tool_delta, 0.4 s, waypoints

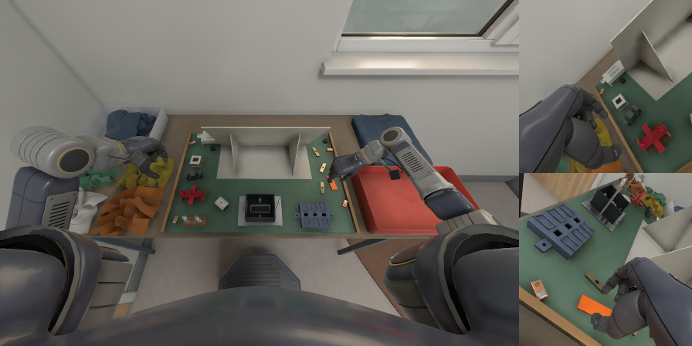R 315 616 347, -1 100 0, -99 -1 -11, 19, tips 15 23 124, 16 71 125, 6 43 72, -10 40 65, -21 40 59. L -292 422 284, 0 100 0, -14 0 -99, 28, tips 15 -17 124, 15 -76 126, 6 -44 74, -10 -40 66, -21 -39 60. Base. Head 0 58. Camera 1472, 0 85 53, 100 0 0

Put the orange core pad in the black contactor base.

R500499505501500493501t500499500i499500500m500500502r500500501l500500501 L500500500500500500499t500500500i500500500m500500500r500500500l500500501 B500500500
